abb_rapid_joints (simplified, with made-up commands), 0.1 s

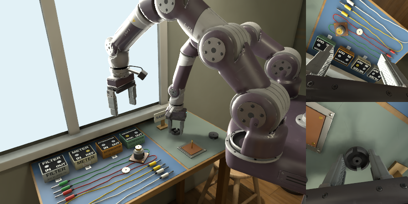R joints -2 57 24 82 0 17 76, 475 -175 43, 1 0 -100, 96 29 1, 48. L joints -6 38 3 86 0 54 6, 524 137 299, -1 0 -100, 0 100 0, 94. Torso joints 793. Camera -6 712 675, 52 -74 -42, -83 -56 -3
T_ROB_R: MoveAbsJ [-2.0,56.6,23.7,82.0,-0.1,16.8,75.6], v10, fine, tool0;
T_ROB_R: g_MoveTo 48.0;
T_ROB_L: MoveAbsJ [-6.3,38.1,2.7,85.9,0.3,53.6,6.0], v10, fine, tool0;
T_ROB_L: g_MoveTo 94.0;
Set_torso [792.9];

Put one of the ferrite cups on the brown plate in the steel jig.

T_ROB_R: MoveAbsJ [-4.0,48.0,26.3,90.7,0.4,14.6,64.9], v400, fine, tool0;
T_ROB_R: g_MoveTo 37.0;
T_ROB_L: MoveAbsJ [-6.3,38.1,2.7,86.0,0.3,53.6,6.0], v10, fine, tool0;
